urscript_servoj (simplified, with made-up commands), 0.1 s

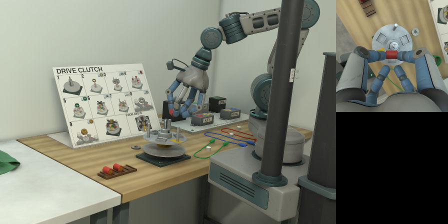R joints 30 -81 -23 139 -2 45 111, 375 145 988, 17 26 -95, 54 -84 -13, 31, tips 0 -30 156, 27 0 157, 0 20 154, -20 0 154. Torso joints 565. Base. Camera -764 976 1315, 80 -55 -23, -55 -83 7
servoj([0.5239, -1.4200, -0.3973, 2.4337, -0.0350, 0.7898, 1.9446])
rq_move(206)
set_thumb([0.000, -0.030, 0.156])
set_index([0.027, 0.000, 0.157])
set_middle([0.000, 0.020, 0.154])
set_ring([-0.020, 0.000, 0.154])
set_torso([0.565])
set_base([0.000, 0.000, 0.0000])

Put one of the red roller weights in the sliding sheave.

servoj([0.8169, -1.4036, -0.2449, 2.4632, -0.2916, 0.5706, 1.8731])
rq_move(229)
set_thumb([0.000, -0.025, 0.155])
set_index([0.020, 0.000, 0.154])
set_middle([0.000, 0.021, 0.154])
set_ring([-0.021, 0.000, 0.153])
